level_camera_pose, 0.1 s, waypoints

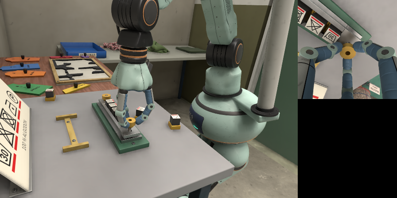R -27 254 453, 0 100 0, 60 0 -80, 22, tips 0 -18 146, 17 10 146, -17 10 146. Base. Camera 323, 3 39 92, 100 -8 0
R493563363500600500560500420022t500500500i500500500m500500500 B500500500

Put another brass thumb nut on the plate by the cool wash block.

R493565363500600500560499420008t500513494i485491492m517490490 B500501500
